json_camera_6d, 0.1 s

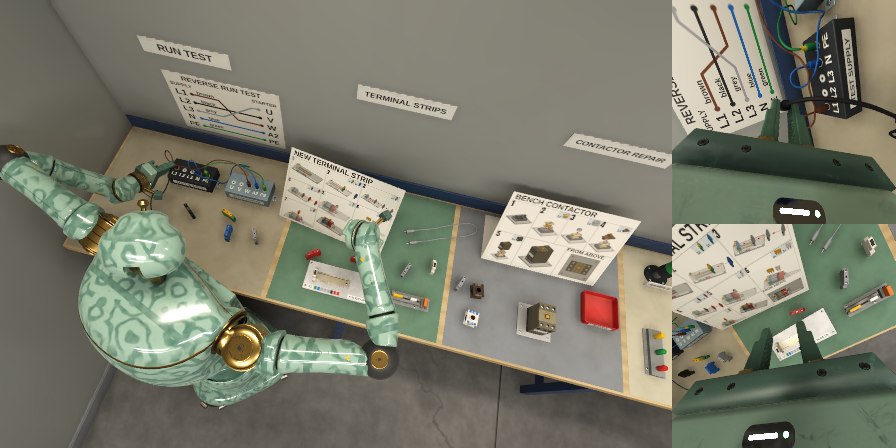R 80 42 1196, 6 5 100, 82 56 -8, 34. L -596 -206 1426, 45 -48 75, -56 50 66, 12. Base. Camera 1415, 4 -41 -91
{"right": {"position": [0.080, 0.042, 1.196], "rotation": [0.565, -0.825, 0.008, 0.823, 0.563, -0.081], "gripper": 0.034}, "left": {"position": [-0.596, -0.206, 1.426], "rotation": [0.693, 0.719, 0.044, -0.564, 0.503, 0.655], "gripper": 0.012}, "base": [0.000, 0.000, 0.000]}

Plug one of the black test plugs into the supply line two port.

{"right": {"position": [0.080, 0.042, 1.196], "rotation": [0.565, -0.825, 0.008, 0.823, 0.563, -0.081], "gripper": 0.034}, "left": {"position": [-0.594, -0.218, 1.435], "rotation": [0.868, 0.491, -0.074, -0.355, 0.718, 0.599], "gripper": 0.000}, "base": [0.000, 0.000, 0.000]}
